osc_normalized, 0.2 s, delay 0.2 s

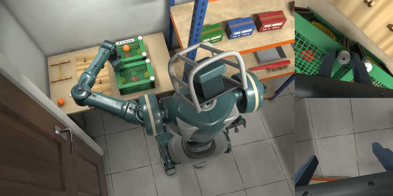R 56 -376 435, -29 -25 -92, -7 97 -24, 110. L 472 333 916, 0 0 -100, 91 42 0, 33. Base. Camera -309 253 2205, 39 -4 -92, -22 -97 -5

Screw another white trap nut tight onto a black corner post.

[0.000, 0.000, 0.000, 0.000, 0.000, 0.000, -1.00, -0.001, -0.004, 0.001, 0.006, -0.003, 0.713, 0.40, 0.000, 0.000, 0.000]
